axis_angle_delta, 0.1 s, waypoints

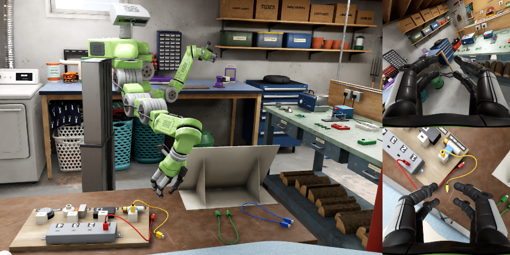R 305 -678 196, -33 24 -91, 63 77 -2, 30, tips 19 -23 147, 18 23 147, -18 23 147, -18 -23 147. L 499 640 585, 54 83 -10, 71 -52 -48, 29, tips 18 23 147, 18 -23 146, -18 -23 146, -18 23 146. Base. Camera 414 -1797 726, -2 97 -26, 100 3 4

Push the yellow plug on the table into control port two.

right position: -0.2 -0.1 0.0; rotation: 0.20 -0.39 -0.90 0.4; gripper: 3.0; thumb: 0.0 0.0 0.0; index: 0.0 0.0 0.0; middle: 0.0 0.0 0.0; ring: 0.0 -0.1 0.0
left position: -0.2 -0.1 0.1; rotation: -0.07 -1.00 0.05 0.1
base: 0.0 0.0 0.0
